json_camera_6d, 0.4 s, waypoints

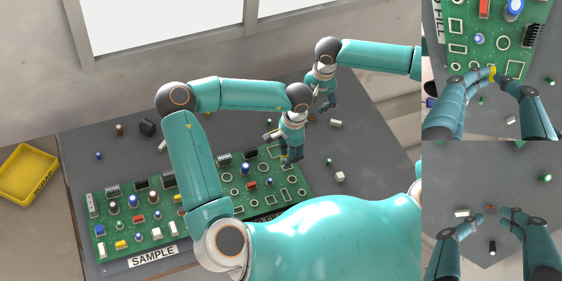R 304 -100 1546, -1 56 83, -94 -30 19, 27, tips 0 -23 145, 12 22 146, -12 21 147. L 207 40 1432, 0 60 80, -40 -73 55, 5, tips 0 11 145, 12 -10 147, -12 -11 146. Base. Camera 1289, 1 -56 -83
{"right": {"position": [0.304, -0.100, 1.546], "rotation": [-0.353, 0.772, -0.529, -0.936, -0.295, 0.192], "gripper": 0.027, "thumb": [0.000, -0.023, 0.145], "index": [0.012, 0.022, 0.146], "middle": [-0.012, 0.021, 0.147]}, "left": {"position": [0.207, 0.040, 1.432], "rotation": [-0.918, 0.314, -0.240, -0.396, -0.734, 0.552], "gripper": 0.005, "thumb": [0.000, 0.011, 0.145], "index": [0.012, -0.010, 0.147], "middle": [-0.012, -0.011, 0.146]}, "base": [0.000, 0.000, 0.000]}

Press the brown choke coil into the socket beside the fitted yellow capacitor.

{"right": {"position": [0.314, -0.094, 1.565], "rotation": [-0.206, 0.811, -0.548, -0.978, -0.177, 0.107], "gripper": 0.027, "thumb": [0.000, -0.023, 0.146], "index": [0.012, 0.022, 0.146], "middle": [-0.012, 0.022, 0.147]}, "left": {"position": [0.218, 0.052, 1.448], "rotation": [-0.948, 0.258, -0.188, -0.319, -0.753, 0.576], "gripper": 0.000, "thumb": [0.000, -0.015, 0.131], "index": [0.012, 0.012, 0.135], "middle": [-0.012, 0.012, 0.134]}, "base": [0.000, 0.000, 0.000]}
